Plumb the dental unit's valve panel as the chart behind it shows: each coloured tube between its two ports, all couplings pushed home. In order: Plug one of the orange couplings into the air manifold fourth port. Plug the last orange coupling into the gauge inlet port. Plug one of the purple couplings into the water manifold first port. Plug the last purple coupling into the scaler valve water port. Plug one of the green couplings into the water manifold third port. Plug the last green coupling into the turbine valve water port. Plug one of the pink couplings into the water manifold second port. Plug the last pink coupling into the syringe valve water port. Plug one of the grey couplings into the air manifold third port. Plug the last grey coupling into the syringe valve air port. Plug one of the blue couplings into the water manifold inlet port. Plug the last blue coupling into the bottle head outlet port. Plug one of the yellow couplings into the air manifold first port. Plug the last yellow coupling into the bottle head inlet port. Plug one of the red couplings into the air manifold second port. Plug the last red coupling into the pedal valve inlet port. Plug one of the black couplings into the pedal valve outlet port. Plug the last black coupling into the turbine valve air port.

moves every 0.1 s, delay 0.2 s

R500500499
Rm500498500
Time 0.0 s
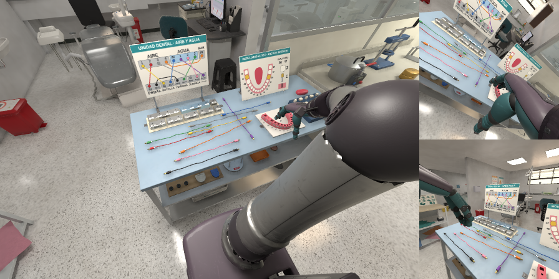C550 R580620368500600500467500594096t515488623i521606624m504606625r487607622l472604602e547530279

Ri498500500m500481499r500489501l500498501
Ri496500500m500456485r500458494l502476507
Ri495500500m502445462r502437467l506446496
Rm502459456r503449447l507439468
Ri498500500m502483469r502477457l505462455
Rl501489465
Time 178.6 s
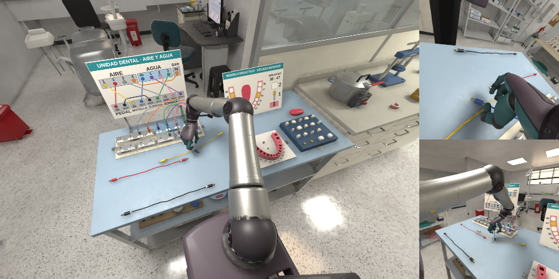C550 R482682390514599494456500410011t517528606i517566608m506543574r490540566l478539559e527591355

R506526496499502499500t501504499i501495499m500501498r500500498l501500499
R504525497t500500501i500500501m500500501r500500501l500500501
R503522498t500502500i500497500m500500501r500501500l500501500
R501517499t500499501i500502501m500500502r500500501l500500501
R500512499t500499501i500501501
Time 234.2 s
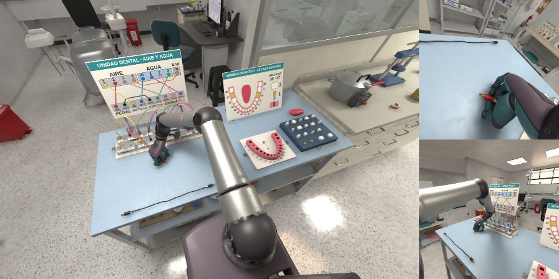C550 R440695373513599491443501418005t518532606i518562608m506543574r490540566l478539559e502599353

Rt500499499i500499499
Rt501503497i501495497m500500498r500500498l501500498
Rt501508495i502492495m500500497r500500497
Rt501510495i502491495m500500497l501501497
Rt501510496i502491496m500500497r500500497
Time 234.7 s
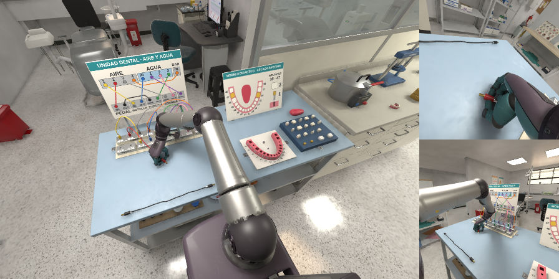C550 R440695373513599491443501418001t518535605i519559607m507543572r490540564l479539558e502599353

Rm500500497r500500497l501500498
Ri501491496m500500497r500500497l500500498
Rm500500497r500500497l500500498
hold
Rm500500497r500501497l500501498
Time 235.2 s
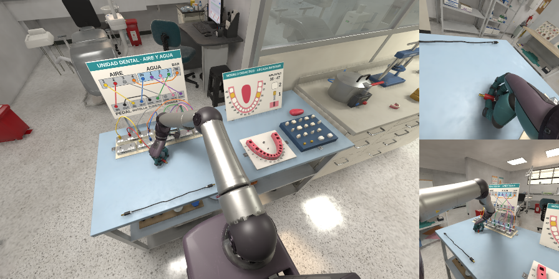C550 R440695373513599491443501418000t518536606i519558607m507543567r490540560l479540554e502599353

R501495499t502514492i503486492l500501498
R500487499t502516491i503484490m500501498
R498475499502501501500t502517491i503483490m500501498r499501499l500501499
R494462499504502504500t502517491l500501499
R486452498510506508500i503484490m500501499r499501499
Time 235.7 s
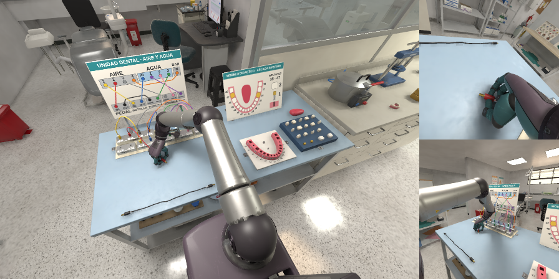C550 R440692373513599492443501418000t518536605i519558607m507544564r490541557l478541552e503596352

R476446497518511514500
R463447496526515519500
R452452495530518523500r500501499
R442461496532519525500
R436471498533519525500
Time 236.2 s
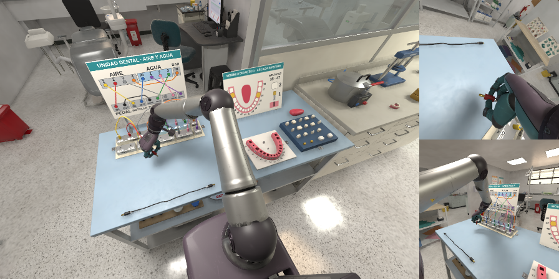C550 R428672373495598517430508429000t517536605i518558607m507545563r490542556l478542551e511573346

R431481500533519525500
R429490503534519526500
R430499508534519526500
R434507514533519525500e439530492
R442515521531517523500e440546498
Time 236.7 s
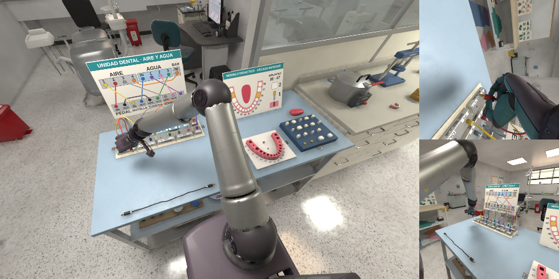C550 R399664377475574563411508456000t517536605i518558607m507545563r490542556l478542551e501566338

R453524527527515520500
R466529530520511515500
R477530529512506509500
R486527526506503504500
R492523521
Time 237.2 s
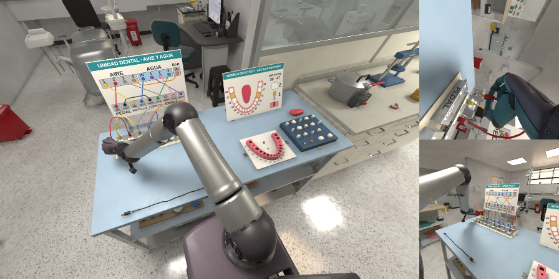C550 R380672388475542587403495475000t517536605i518558607m507545563r490542556l478542551e482586338

R496517514
hold
hold
R501500500
hold
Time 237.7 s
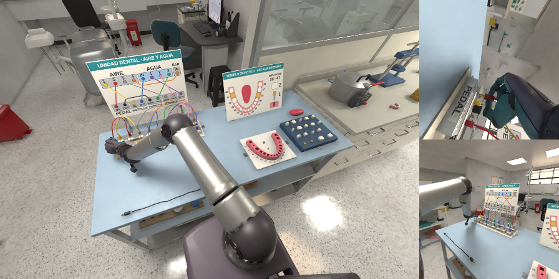C550 R378678394476540588403495476000t517536605i518558607m507545563r490542556l478542551e479595340

hold
R501502500502500503500
R501504500503500505500
R501508500
R501508500
R501508500
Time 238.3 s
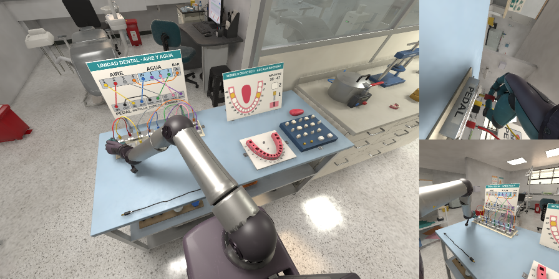C550 R378680394474537589403492475000t517536605i518558607m507545563r490542556l478542551e480598341

R501505500
R501503500
hold
hold
hold
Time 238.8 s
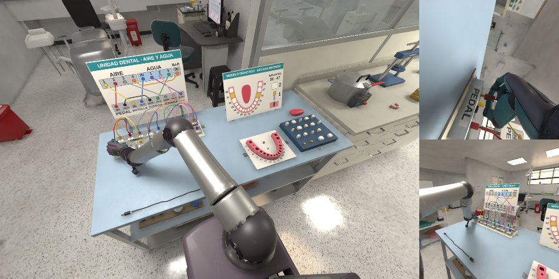C550 R377682395474536589403491475000t517536605i518558607m507545563r490542556l478542551e479600341

R503504500t505520488i504481487
R504508500t506525483i506477482
R505511501t506526482i506476481e503513505
R505514501e504514505
R505514501e503513504
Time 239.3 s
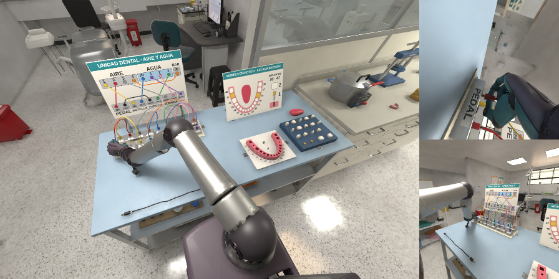C550 R378683395474536589403491475000t517537605i518558607m507545563r490543556l478542551e479601341

R505516500t505525484r500501500e501512502
Re499510501
R505514499t505525483
R504507498
hold
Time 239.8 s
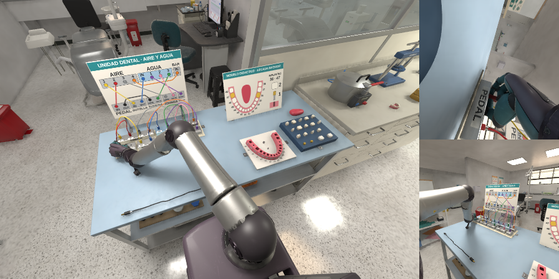C550 R378686395474536589403491476000t516538604i518559607m507545563r490543556l478542551e480605343

R503501498
R501497498
hold
R501497499
hold
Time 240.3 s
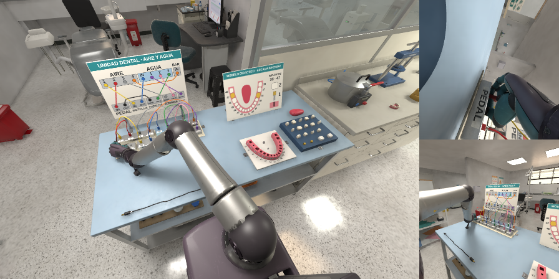C550 R378686395474537589403491476000t516539604i518560607m507545563r490543556l478542551e480604342

hold
Rt504519488i504479487
Rt501507497i501492497
Rt500499500i500501500
Rt500497500i500502500
Rt500495499i500504499
Rt501493502i499504499m500499505r500498503l501498502
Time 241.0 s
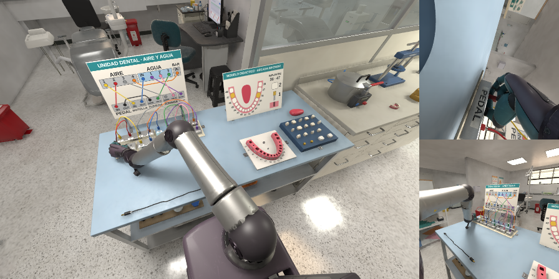C550 R378686395474537589403491475002t516536605i518562608m507545563r490543556l478542551e480604342

Rt501494501i499504499m500499506l501497503
Rt501496501i499501500m500500506r500498507l500498505
R501498498m500500506r500500504
R503495493m500500505r500500503l500500502
R505490487m500499504r500500502l501500502
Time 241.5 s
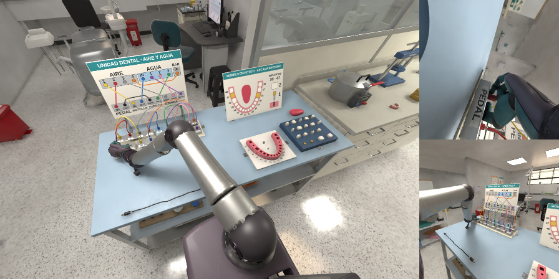C550 R378686395474537589403491475011t517529606i517566607m507544570r490541562l478539556e480603342

R508481479m500500503r500500502
R510470473499500501500m500500501r500500502
R513458466494504503500r500500502l500500502
R516449461487508506500e514447490
R519445456479514510500r500499501e519444488
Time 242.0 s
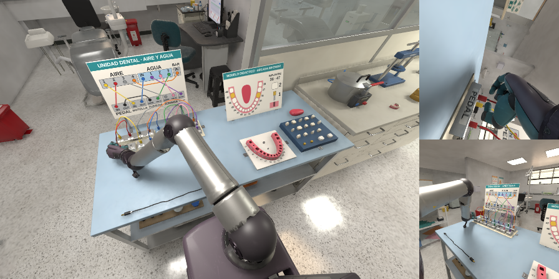C550 R381678386474538589403490476011t517529606i517565608m507544574r490541565l479539558e481593341

R523446453472518513500t500498500i500501500
R526450450468521516500
R529456447466522516500
R532464444466523516500e526460487
R534471441465523516500e527466489
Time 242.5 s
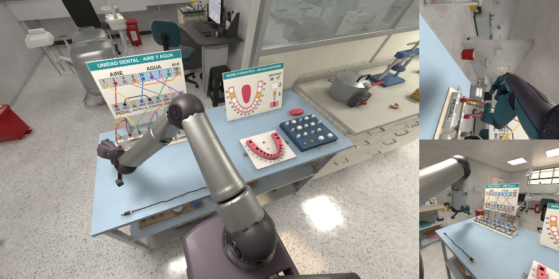C550 R390657367484565575405469507013t517527606i517566608m507544574r490540566l478539559e490570335

R535479439465523516500e526473492
R536486437465522516500e524479494
R537494436466522516500e521486498
R537503436466522516500
R536514438466523516500
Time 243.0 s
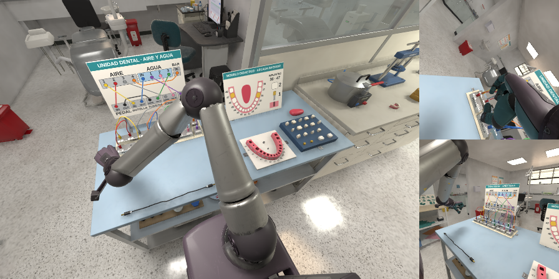C550 R402650344485588545420462547013t517527606i517566608m507544574r490540566l479539559e499560332

R534525441465523516500
R530537447466522516500e497531524
R524545455467521516500e491545530
R518551465471519514500e488554532
R512551474475516512500e487557529
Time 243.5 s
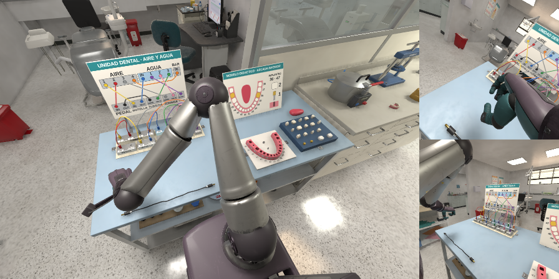C550 R416661316469595503451481585013t517527606i517566608m507544574r490540566l479539559e502566339

R507548483483511508500e486552522
R504543489489507505500
R502535494
R501527496
R501516498
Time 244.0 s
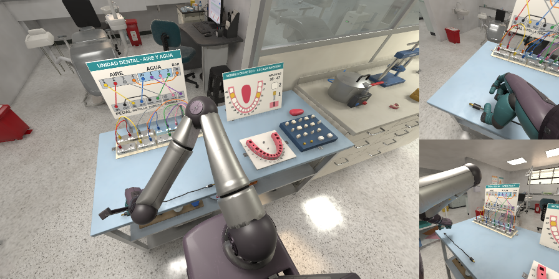C550 R418680308457589486467499594013t517527606i517566608m507544574r490540566l479539559e496586347

hold
hold
hold
hold
R497506498t500501500i500499500
R492512496t501504499i501496498m500500499r500500499l500500499
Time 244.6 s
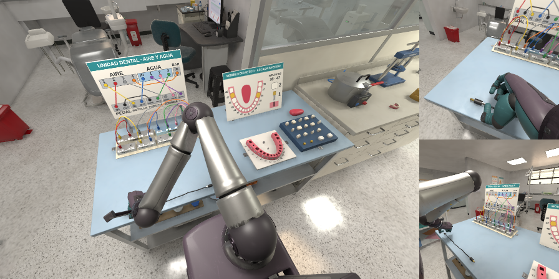C550 R418684308457589486467499595013t517527606i517566608m507544574r490540566l479539559e495589347

R488519495499500500500t500501500i500498500m499500500r500500501l501500500
R487521495t501505499i501495499m500500498r500501499l501500499
R489521495t500501500i500499500m500500501r500500501l500500501
R492519496t501505498i501495498m500500498r500500498l500501499e488520498
R496515497t500499500i500499500m500500501r500500501l500500501e492518499
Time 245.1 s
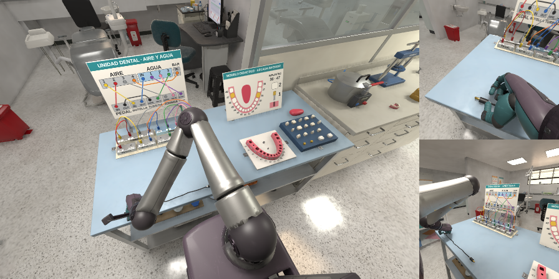C550 R414691306457589485467500595006t518531605i518562607m506544573r490540565l479539559e489596347

R499512499t500503499i500496499m500500499r500500498l500500498
R500506499t499498502i499503502m500500502r500500501l500500501
hold
Rt500498502
R501501499t500503501i500496501
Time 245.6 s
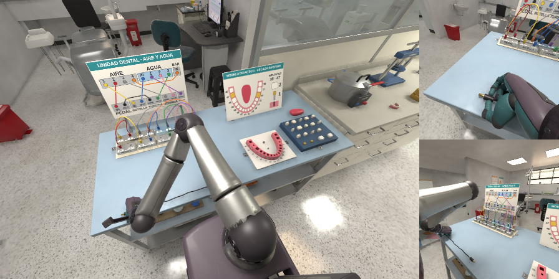C550 R412696306457589485467500595005t518532605i518561607m506543574r490540565l479539559e487600346

Rt500504501
hold
Rt500500499i500499499
Rt500504497i501495497m500500498r500500498l500500498
Rt501509495i502491495m500500497r500500497l501500497
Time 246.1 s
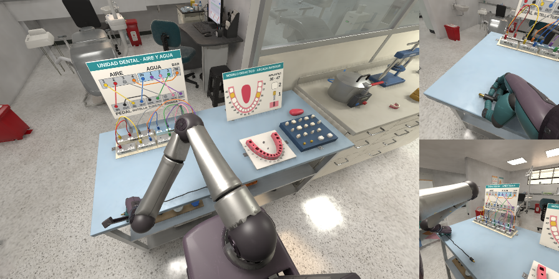C550 R412696306457589485467500595002t518534607i518559608m506543574r490540566l478539560e487600347

Rt501510495m500500497
Rt501510496i502491496m500500497r500500497l501501497
Rm500500497r500500497
Rm500500497l500500498
Rm500500497r500500497l500500498
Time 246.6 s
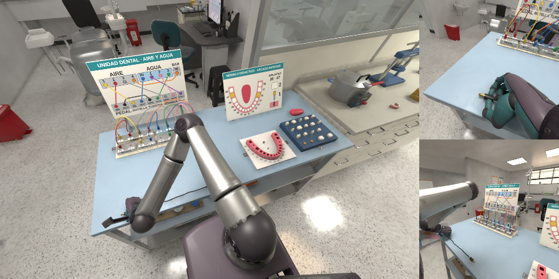C550 R412696306457589485467500595001t518535605i520558607m506543570r490540561l479540556e487600346

hold
Rm500500497r500501497l500501498
R501496499t501514493i501486492m500500497l500501498
R501487500t502516492i502484491
R500474501501499499500t502515492i501485491m500501498r499501499l500501498
R500459504504497498500t502511495i500489495m500501498r499501499
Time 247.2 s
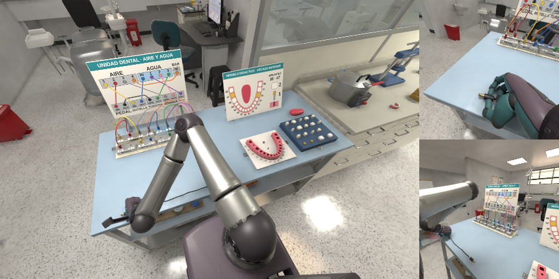C550 R412695306457589485467500595000t517536605i521558607m506544564r490541557l478541552e487599346

R498447511510493494500t502507497i501493497r500501499e512447489
R496437519519487490500m500501499r500501499e514435481
R492434530527482485500r500502499e515430474
R489437541532479483500e516433470
R486444551534477481500e516444472
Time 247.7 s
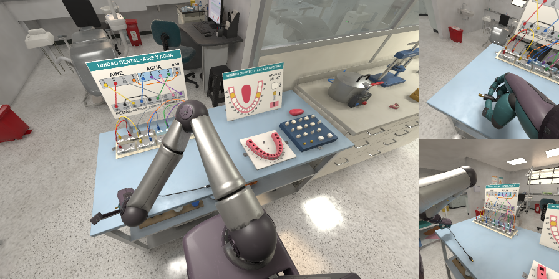C550 R411675312467594497456488589001t518535606i519558608m506545562r490543556l478542551e492578341

R484454560535477481500t501509496i500491495e514458476
R483465566535477480500t501511495i501489494e509472482
R482476571535477481500t502512494i502488493e503485488
R481486573535477481500t502514493i503487492e497495495
R482494574535476481500t502516492i503485491e493504500
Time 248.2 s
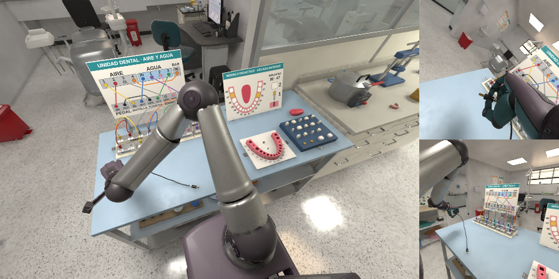C550 R405657338488593536425468557001t518535606i518558608m506545562r490543556l478542551e497561332

R482503574535476481500t502517490i504484489e489514506
R483512573535476481500e486522511
R484520571535476481500e484531515
R485528567535477481500e483538518
R487535561532479483500
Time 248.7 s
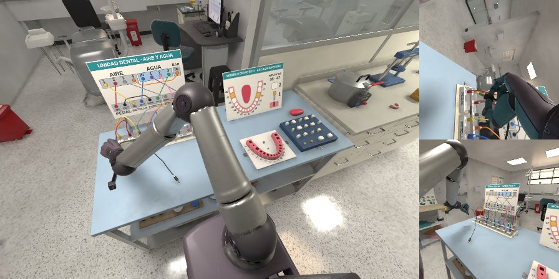C550 R398656367493571570405473518001t518536605i518558607m506545562r490543556l478542551e494564333

R489540555526482486500
R492541546518487491500
R494539537510492495500
R496534528
R497527520e497533511
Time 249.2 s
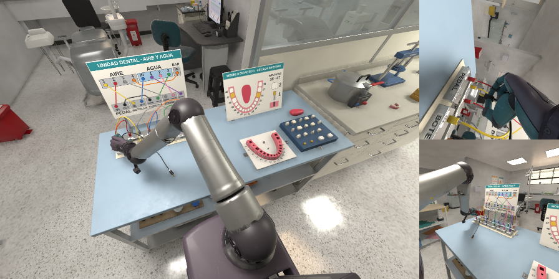C550 R392671393484541590401494485001t518536605i518558607m506545562r490543556l478542551e487583341

R499518513e498524508
Rt502512494i503487492e500514505
R501503502t501508497i502491495r500500499
Rt501506498i502492496
Rt500507497
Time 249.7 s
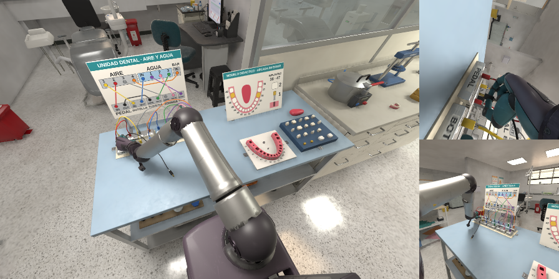C550 R391678399483540590402495484001t519535606i518558607m506545562r490543556l478542551e487592344

hold
hold
hold
hold
hold
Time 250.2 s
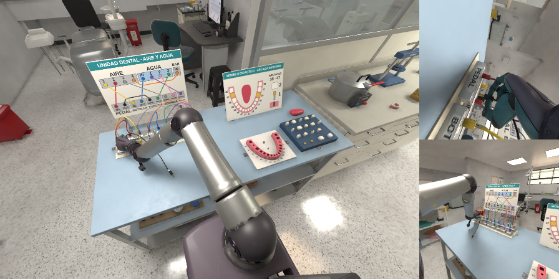C550 R391678399483540590402494484002t518535606i519558608m506545562r490543555l478542550e487592344

hold
hold
R502500500501500498500
R503502500502500497500
R502505500
